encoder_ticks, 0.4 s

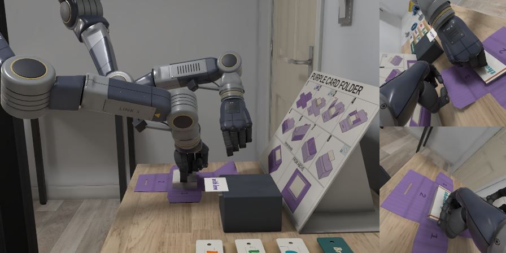R joints -1 58 -75 41 96 -65 -82, 491 84 9, 0 1 -100, -34 94 1, 0, tips 18 40 103, 20 54 103, 7 44 72, -10 41 64, -21 39 58. L joints -18 45 47 65 2 -94 -87, 574 172 67, 2 9 -100, -42 91 7, 3, tips 18 -34 106, 18 -60 108, 6 -43 74, -10 -40 66, -21 -39 60. Torso joints 582. Base. Camera 937 -733 363, -46 86 -22, 89 46 -2
2041,2712,1199,2515,3146,1305,1117,0,18,40,103,20,54,103,7,44,72,-10,41,64,-21,39,58,1845,2564,2577,2790,2068,977,1061,3,18,-34,106,18,-60,108,6,-43,74,-10,-40,66,-21,-39,60,582,0,0,2048

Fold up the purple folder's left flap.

2038,2707,1197,2505,3143,1309,1109,0,18,37,106,19,58,107,7,44,72,-10,41,65,-21,40,59,1798,2501,2641,2942,2053,995,1162,3,18,-34,106,18,-60,108,6,-43,73,-10,-40,66,-21,-39,60,581,0,0,2048
